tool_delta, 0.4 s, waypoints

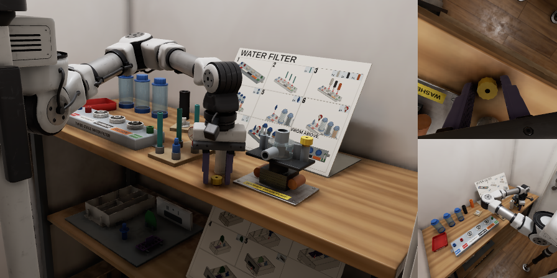R 33 348 804, 0 100 1, -100 0 -1, 37. Base. Camera 365, 1 31 95, 100 -5 0

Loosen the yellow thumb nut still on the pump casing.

R500490369500501531500 B500500500
